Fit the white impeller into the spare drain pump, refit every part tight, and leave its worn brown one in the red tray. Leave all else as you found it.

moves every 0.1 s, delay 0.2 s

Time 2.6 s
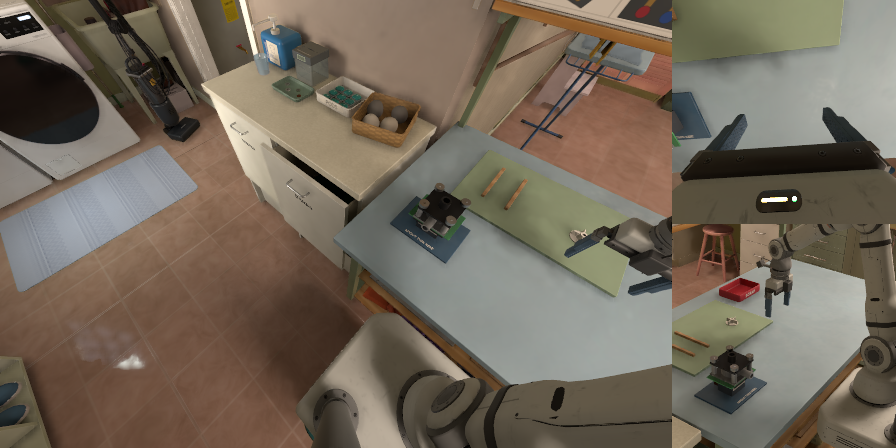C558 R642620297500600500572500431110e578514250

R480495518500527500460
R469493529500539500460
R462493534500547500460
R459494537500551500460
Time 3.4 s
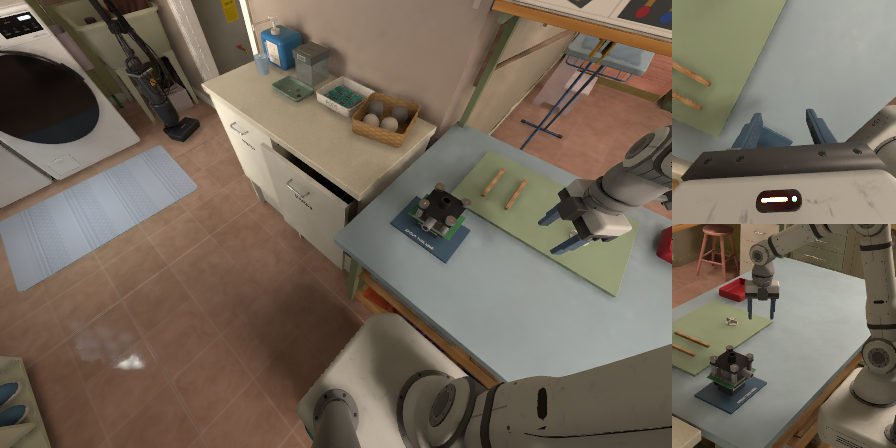C558 R620616318501600499482500402058e570513254

R459498538501552500500
R464499534501552500500
R470501528500551501500
R478502520501544501500
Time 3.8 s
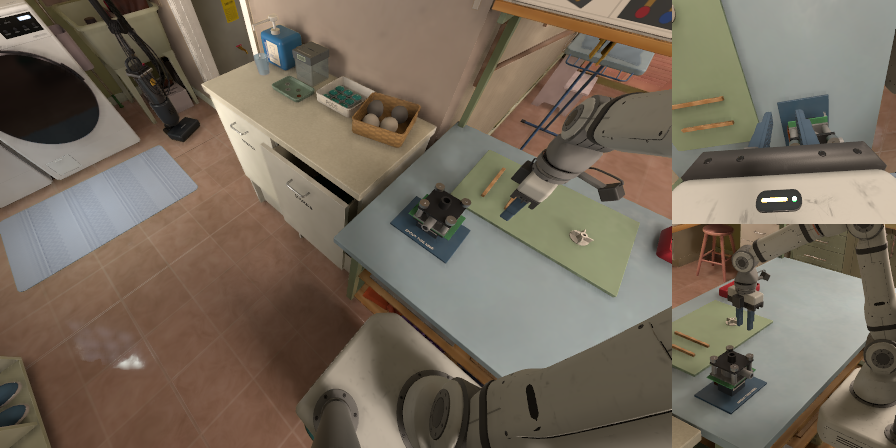C558 R603615334501600499419500441032e567514259

R486503513501534500500
R493502506500520500500
hold
hold
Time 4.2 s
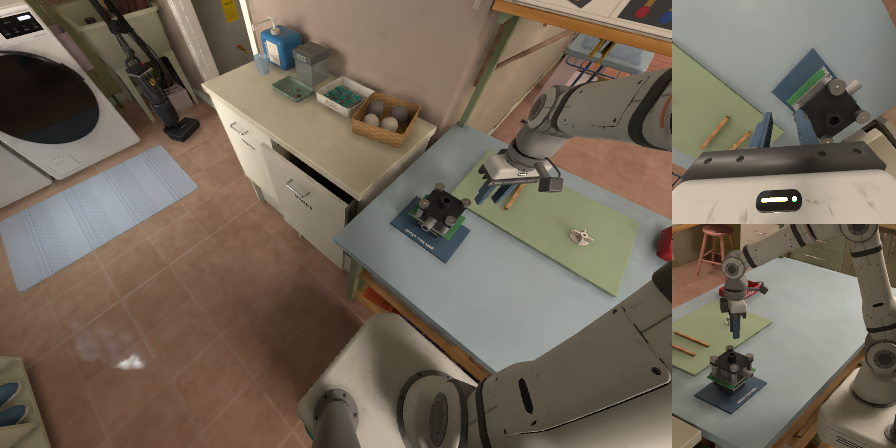C558 R595616342500600500400500494032e565515264

hold
R500500500
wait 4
R491502505
R482504510
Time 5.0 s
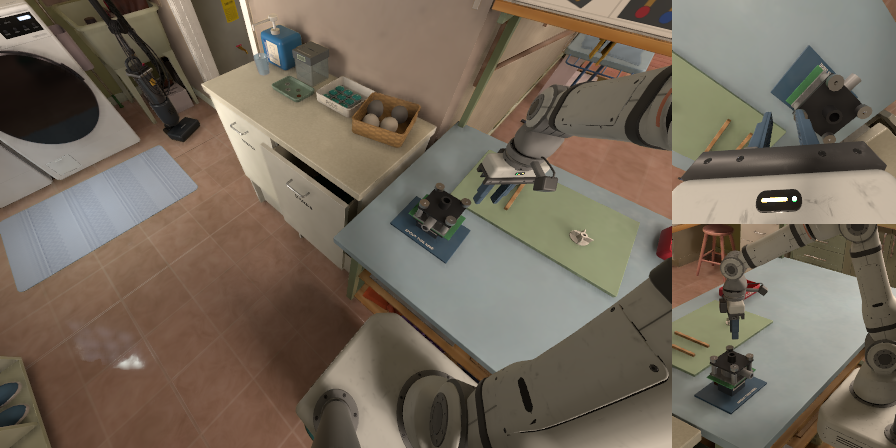C558 R594616342500600499400500497032e565516265

R481505510501501500500
R487505507
R494503503
hold
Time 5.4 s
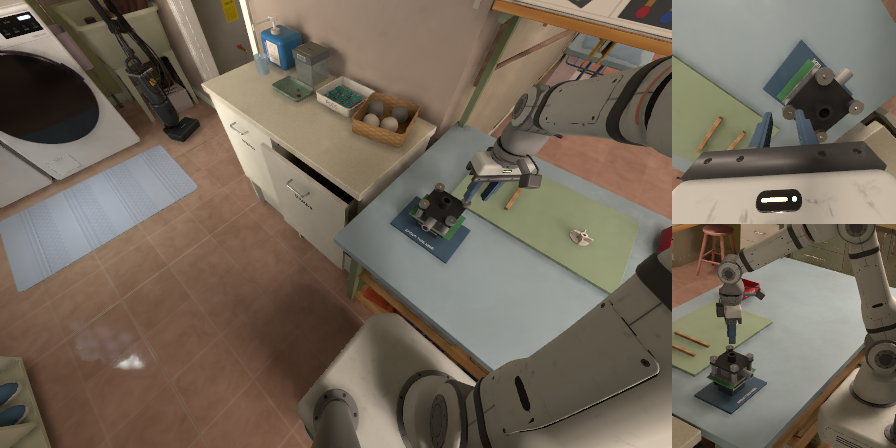C558 R590617344500600499400500497032e564516266

hold
R500500500
hold
hold
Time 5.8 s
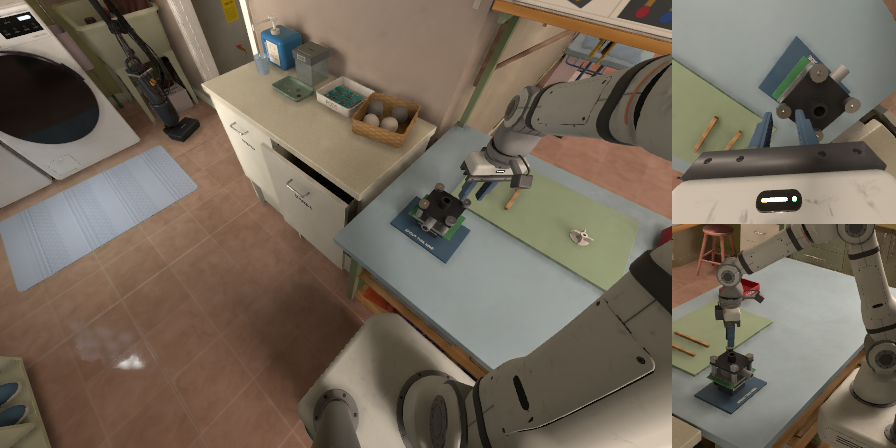C558 R587618346500600500400500498032e564516267

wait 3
R500508500
R500516500
R500517500
R500512500500500500485
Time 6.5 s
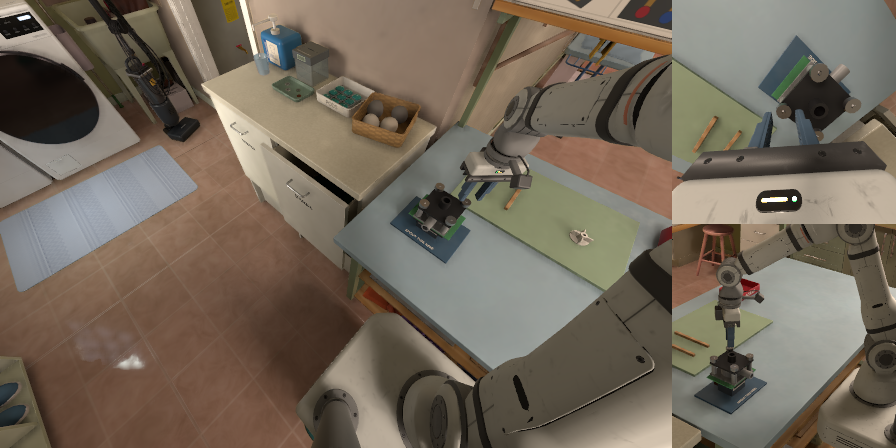C558 R587619346500600500400500498032e564517268

R500507499
hold
hold
hold
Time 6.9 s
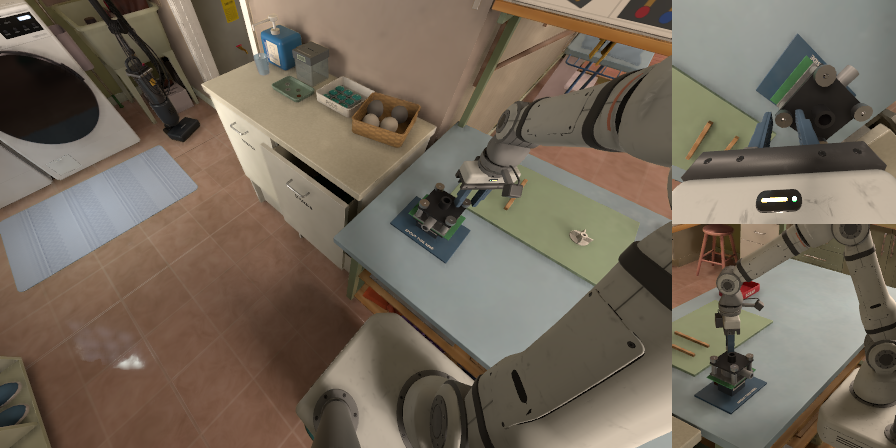C558 R587625346500600500400500498032e565518270

R500500500
hold
hold
R500500500500500500493
R500500500500500500504
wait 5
R500502500500499500500
R500504500500494500500
R500504500500476500500
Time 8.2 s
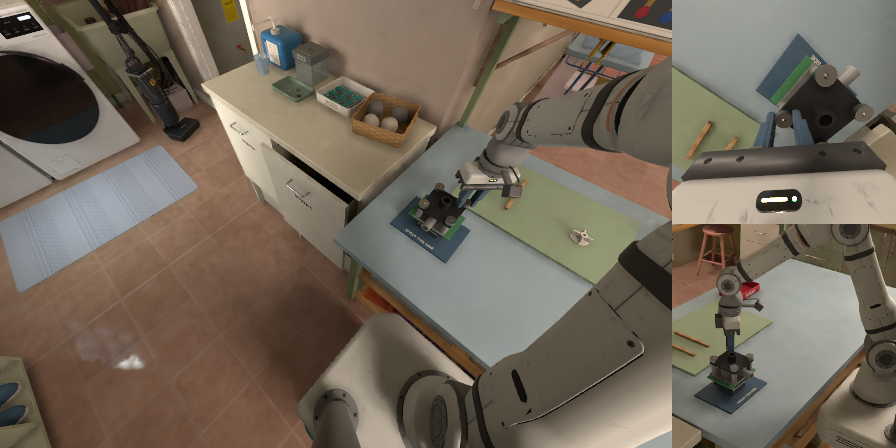C558 R587625346500600500400500498024e565518270

R500504500500456500500
R500504500500446500500
R500504500500447500500
R500502500500459500500
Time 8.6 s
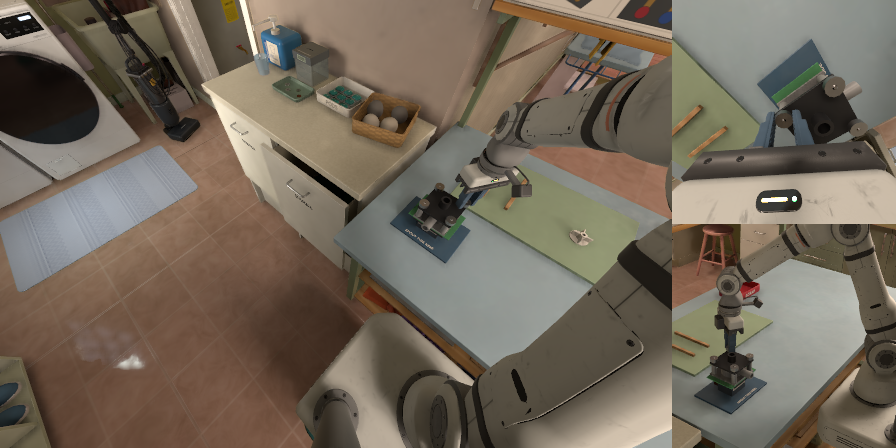C558 R587625346500600500406500466024e565518271

R499500500500469500500
R499500500500462500500
R499500500500449500500
R499500500500442500500
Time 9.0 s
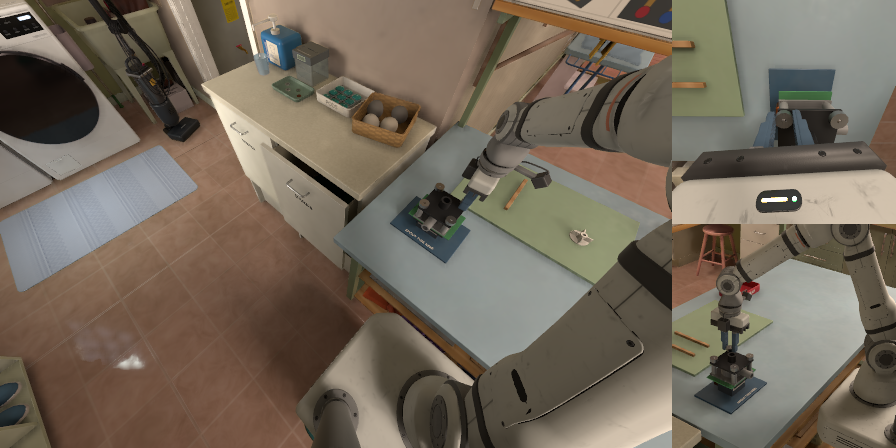C558 R587625346500600500439500421024e565518270

R499500500500441500500
R499500499500440500500
R499500499500440500500
R499499499500440501500
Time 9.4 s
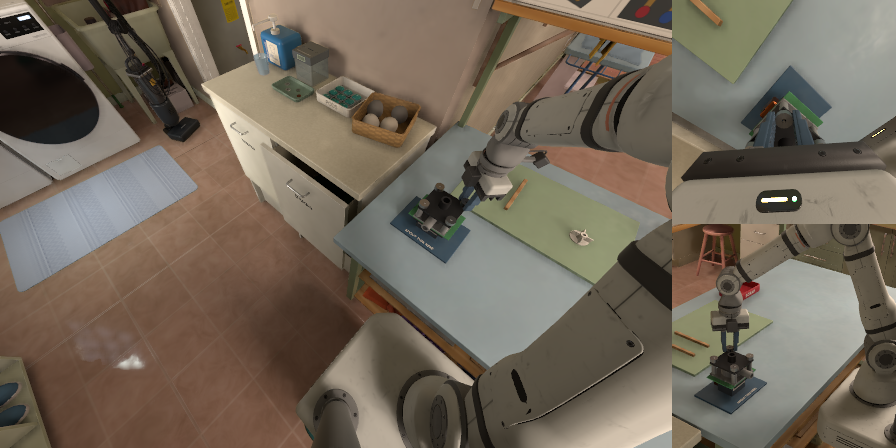C558 R587625346500600500507500400024e564518270

R499499499500440501500
R499499499500440501500
R499499499500441501500
R500499499500441501500
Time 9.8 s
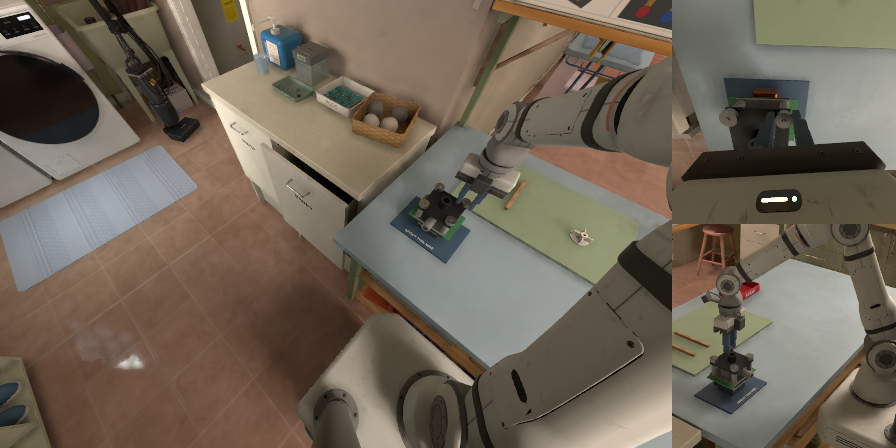C558 R587625346500600500586500450024e564518270

R500499499500441501500
R500499499500441501500
R500498499500441501500
R500498499500440501500
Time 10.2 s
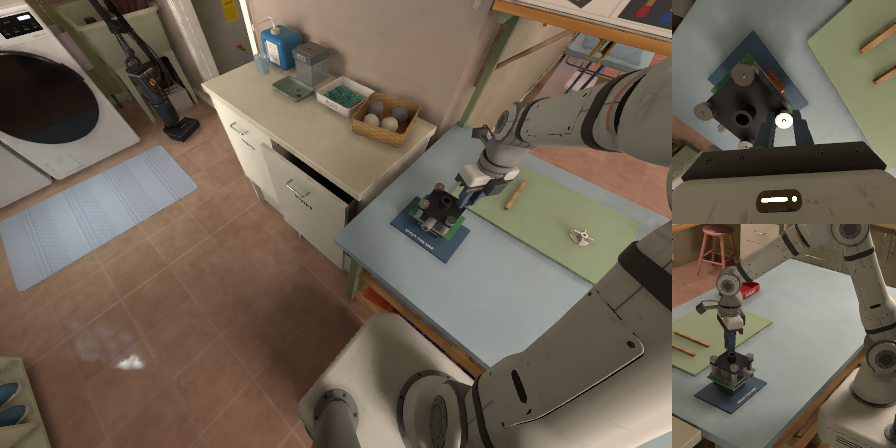C558 R587625346500600500594500533024e565518270

R500498499500440501500
R500498499500441500500
R500498499499441500500
R500498499499441500500
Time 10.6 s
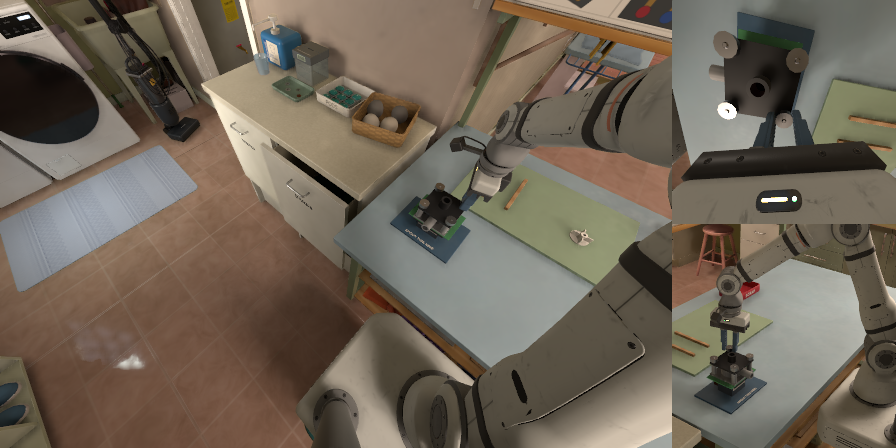C558 R587625346500600501536500593024e565518270

R500497499500441500500
R500497499500440500500
R500497500500444500500
R500497500500465500500
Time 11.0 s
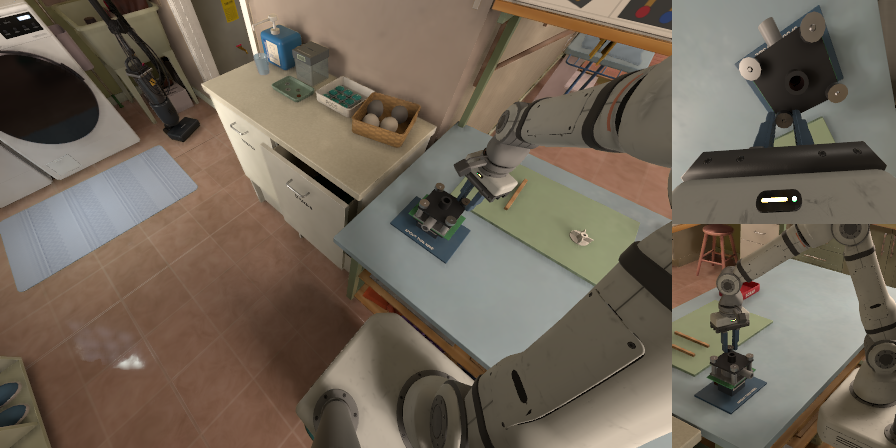C558 R587625346500600500453500588024e564518270

R500497500500487500500
hold
hold
R500498500500499500510
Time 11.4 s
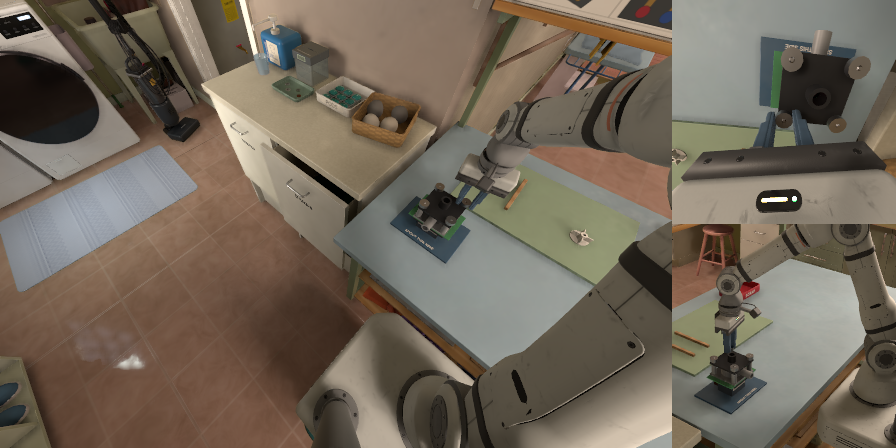C558 R587625346500600500415500553024e565518270

R500499500500503500507
R500500500500524500500
R500501499499547500500
R500501499499558500500
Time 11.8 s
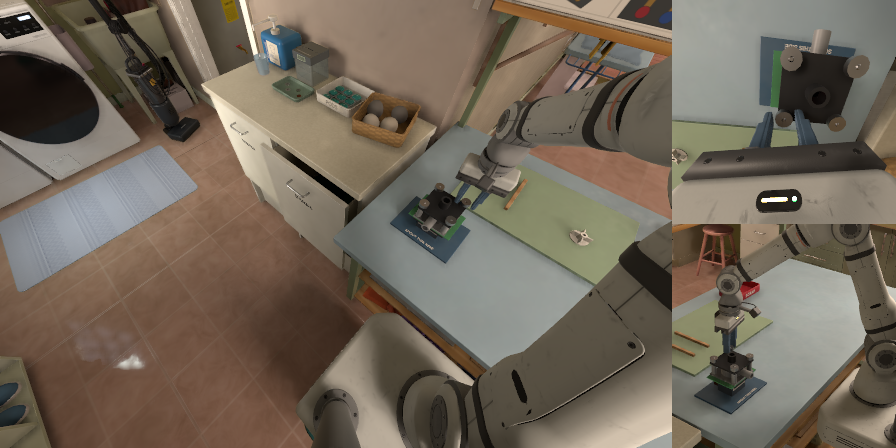C558 R587625346500600500418500557031e565518270

R500500500500561500500
R500500500500561500500
R500500500500561500500
R500500500499561500500
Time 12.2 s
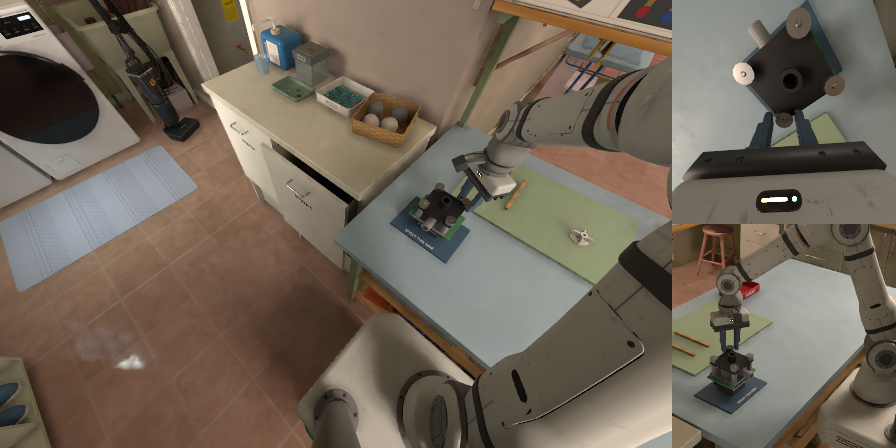C558 R587625346500600500487500599031e565518270

R500500499499561500500
R500500500500561500500
R500500500500561499500
R499499500500561500500
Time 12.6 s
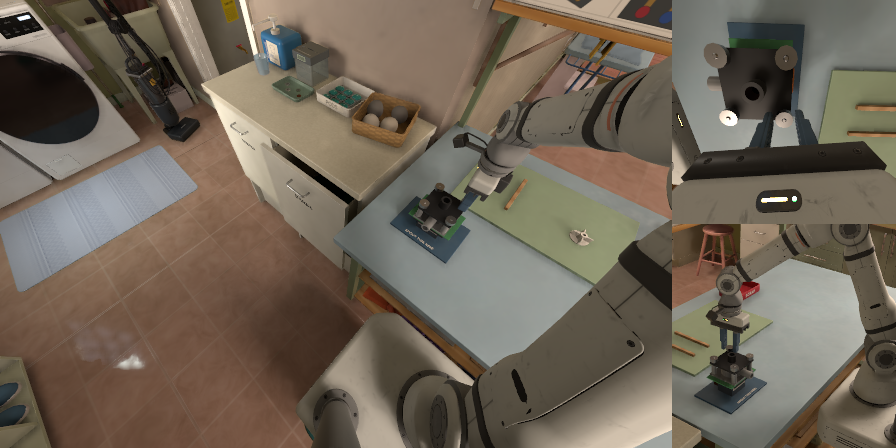C558 R587625346499600500568500573031e565518270

R499500500500561500500
R500500499500561500500
R500500500499561500500
R500499500500561500500
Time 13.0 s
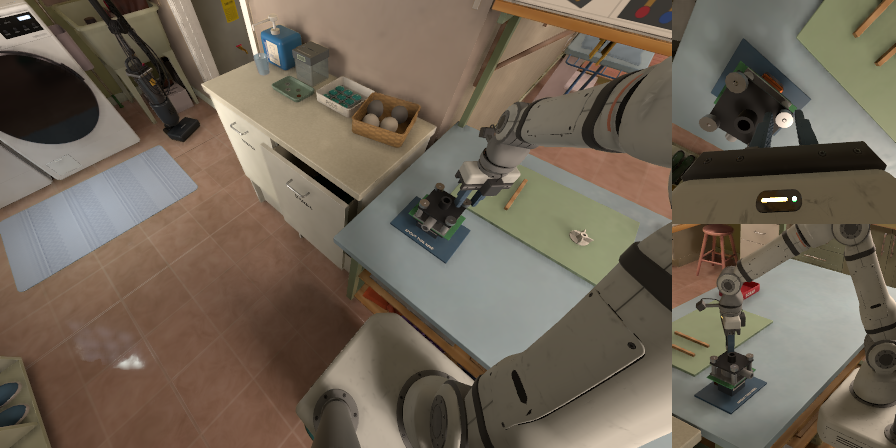C558 R587625346500600501600500493031e564518270

R500500500500561500500
R500500499500561500500
R500500500500561500500
R500500500500561500500
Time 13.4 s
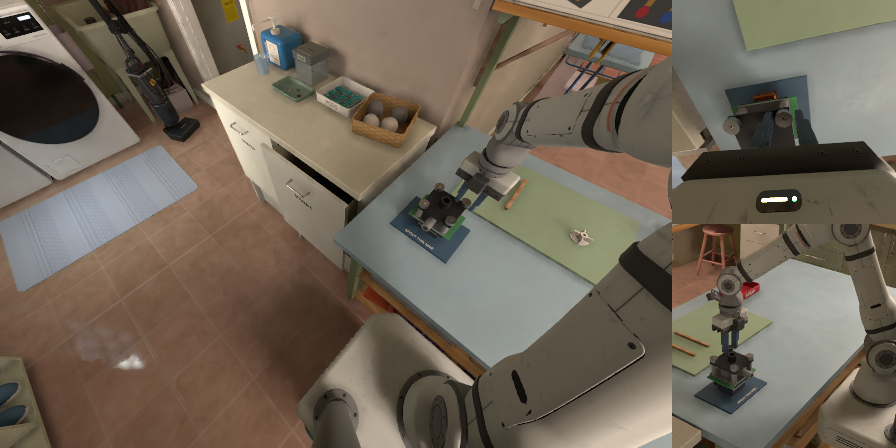C558 R587625346500600500558500418031e564518270

R500499500500561500500
R500499500500561500500
R500500500500561500500
R500500500500561500500
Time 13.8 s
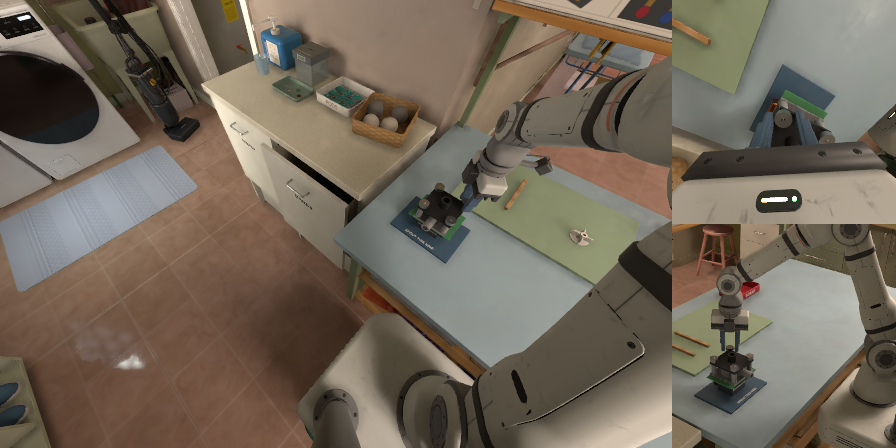C558 R587625346500600500473500404031e564518270

R500500500500561500500
R500500500500561500500
R500500500500557500489
R500500500500536500500
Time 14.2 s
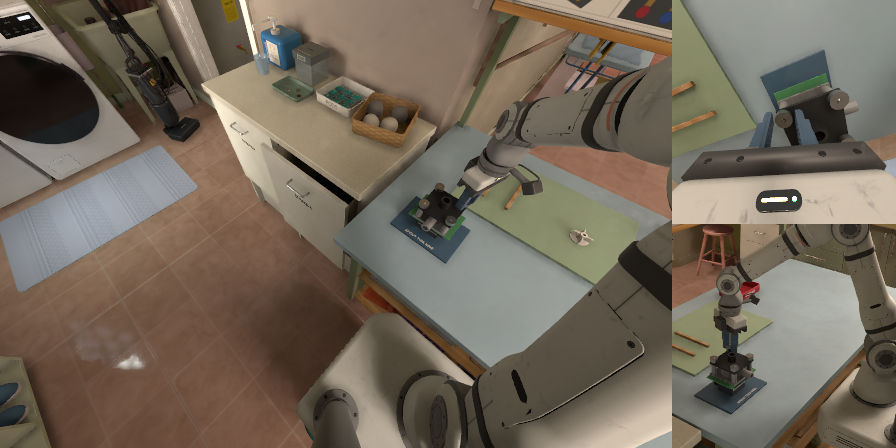C558 R587625346500600500408500460031e565518270

hold
hold
R500500500500496500500
R500500500500475500500
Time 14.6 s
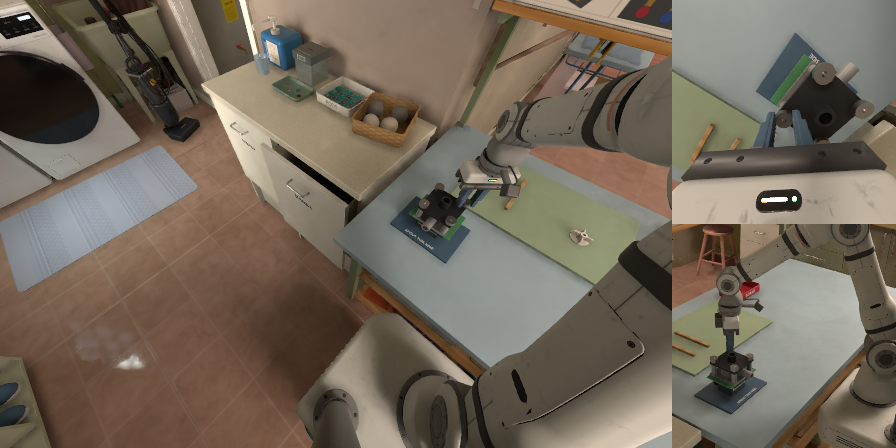C558 R587625346500600500400500502023e565518270

R500500500500453500500
R500500500500442500500
R500500500500440500500
R500500500500439500500
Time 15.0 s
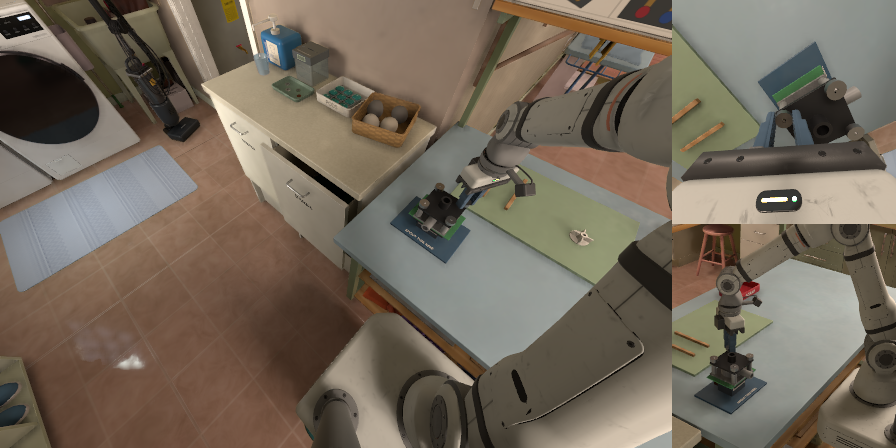C558 R587625346500600500409500458023e565518270

R500500500500439500500
R500500500500439500500
R500499499500439500500
R499500499500439500500
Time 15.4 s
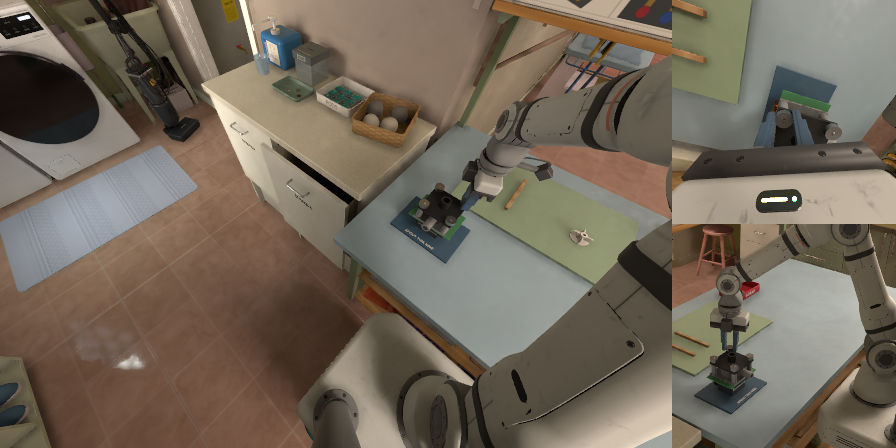C558 R587625346500600500475500403023e565518270

R499500499500439501500
R499500499500439501500
R499499499500439501500
R500499499500439501500
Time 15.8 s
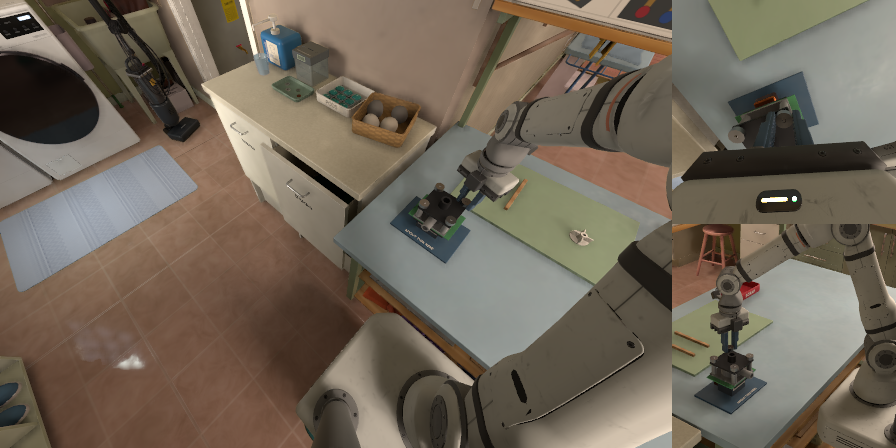C558 R587625346500600500559500419023e564518270

R500499499500439501500
R500499499500440501500
R500499499500440501500
R500499499500439501500
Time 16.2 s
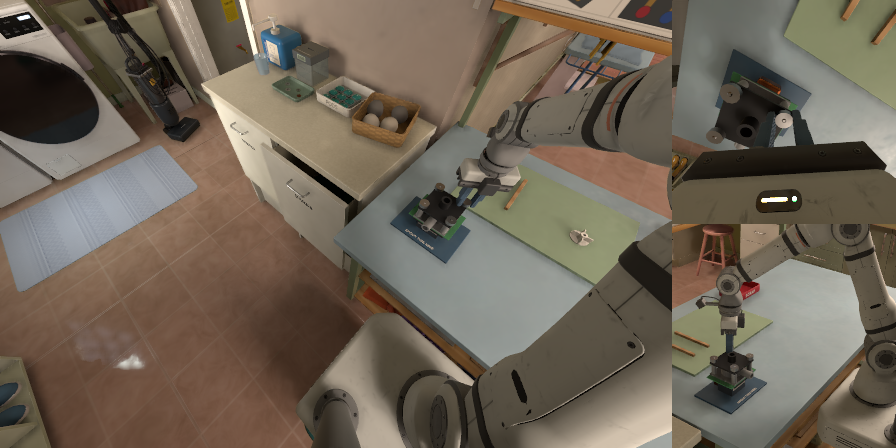C558 R587625346500600500600500495023e565518270

R500498499500439500500
R500498499500439500500
R500498499500439500500
R500498499500439500500
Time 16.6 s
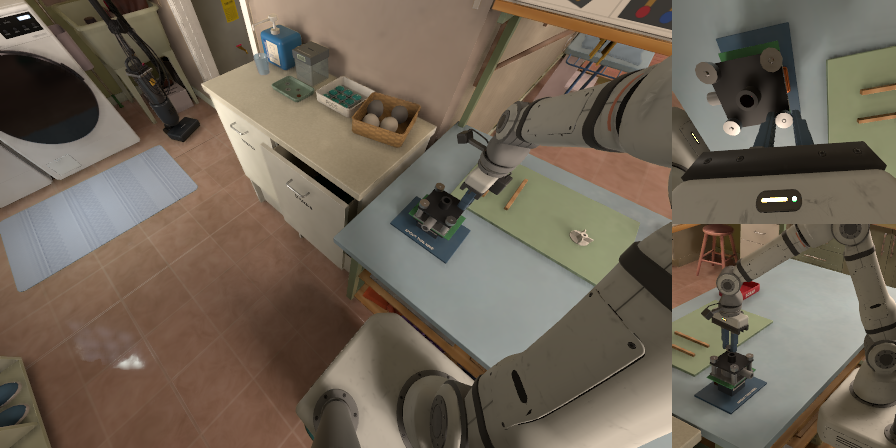C558 R587625346500600500568500574023e564518270

R500498499500439500500
R500498499500439500500
R500497499500439500500
R500497499500439500500
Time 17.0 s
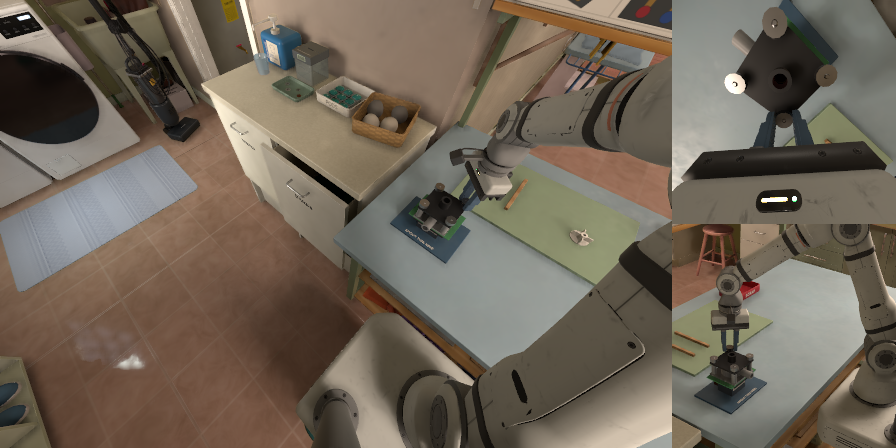C558 R587625346500600500486500599023e565518270

R500497499500443500500
R500497500500464500500
R500497500500486500500
hold
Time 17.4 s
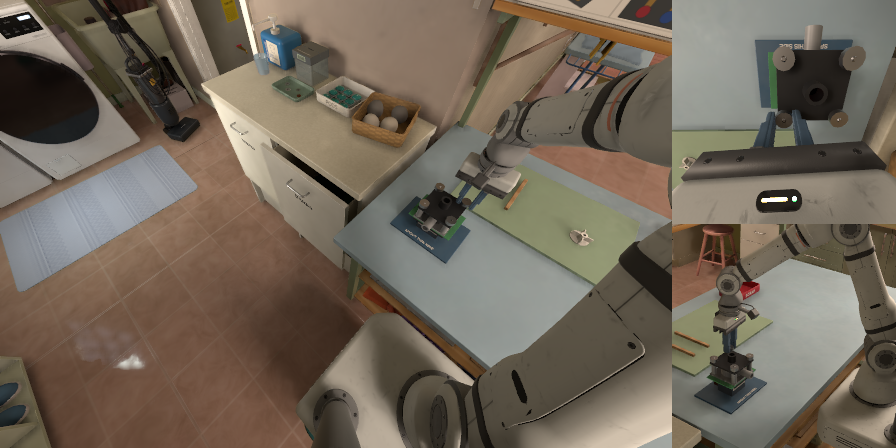C558 R587625346500600500418500557023e564518270

hold
R500498500500500500510
R500499500500503500507
R500500500500524500500
R500500499500547500500
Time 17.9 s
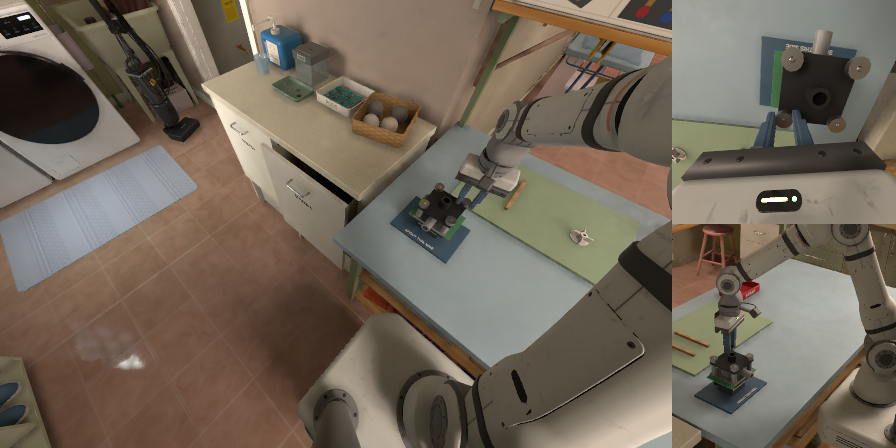C558 R587625346500600500415500552023e564518270

R500500499500558500500
R500500499500560500500
R500500500500561500500
R500500500500561500500
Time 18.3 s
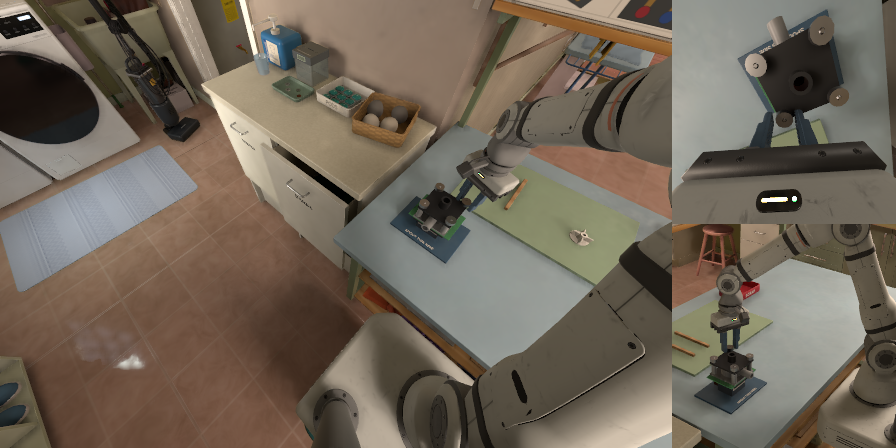C558 R587625346500600500465500594030e565518270

R499500500500561500500
R499500500499561500500
R500500500499561500500
R500500500500561500500
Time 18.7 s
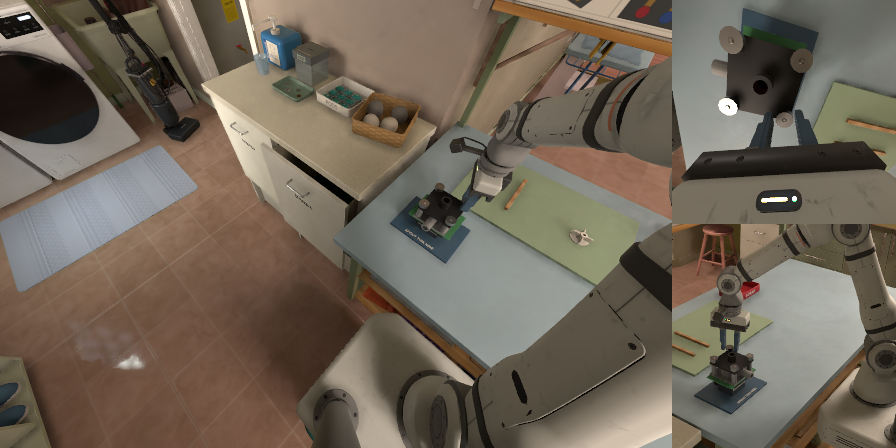C558 R587625346500600500550500586030e564517270

R500500500500561500500
R500499500500561500500
R500500500500561500500
R500500499500561500500
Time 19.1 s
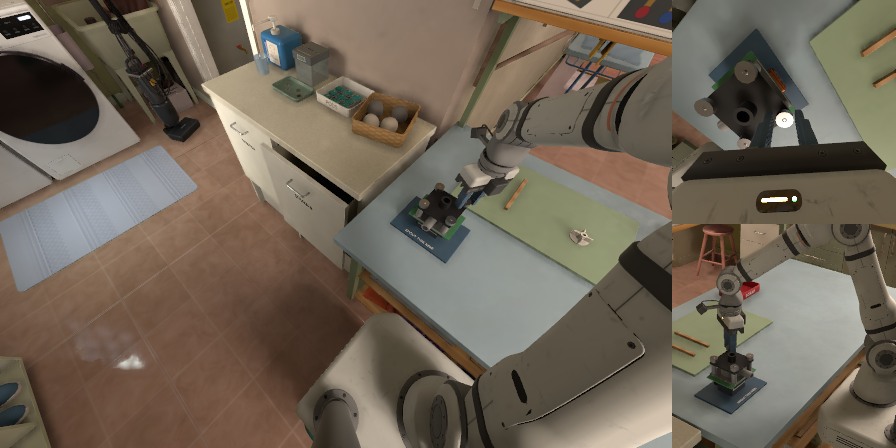C558 R587625346500600500596500526030e565518270

R500500499500561500500
R500500500500562500500
R500500500500562500500
R500499500500561500500
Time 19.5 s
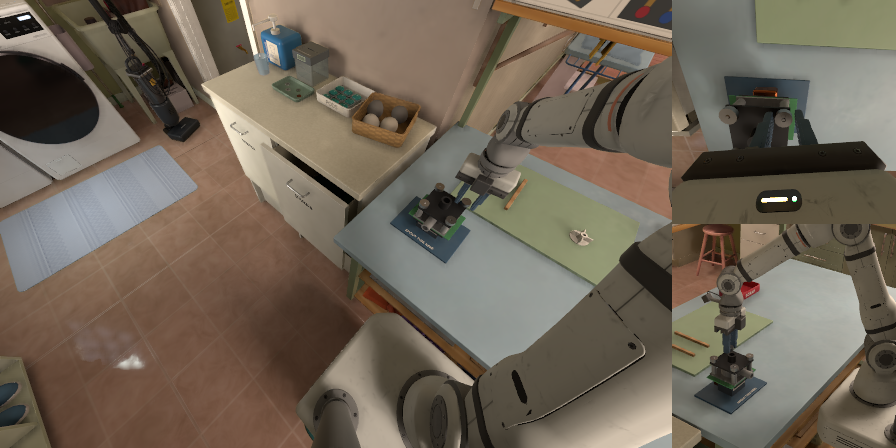C558 R587625346500600500581500442030e565518270

R500499500500561500500
R500500500500561500500
R500500500500561500500
R500500500500561500500
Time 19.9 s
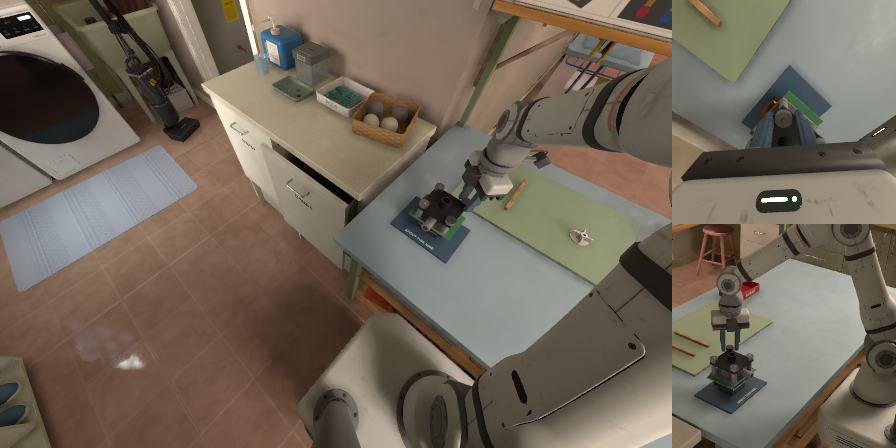C558 R587625346500600500506500400030e564517270

R500500500500561500500
R500500500500561500500
R500500500500561500500
R500500500500557500490
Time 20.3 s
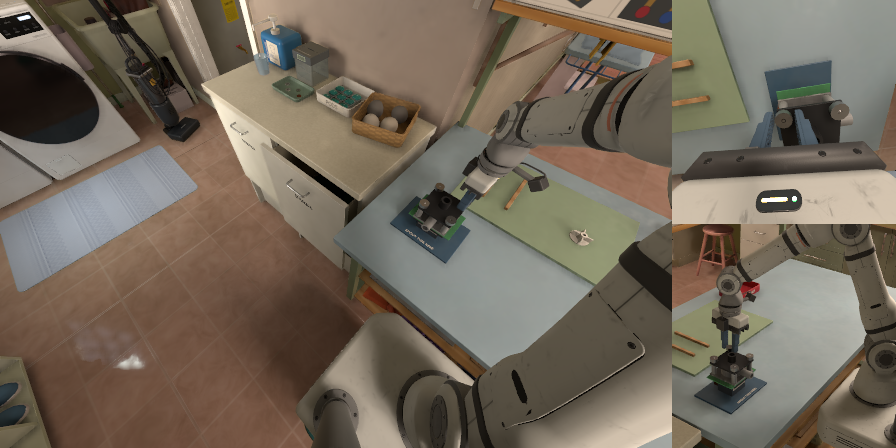C558 R587625346500600500419500441030e564518270

R500500500500536500500
hold
hold
R500499500500495500500
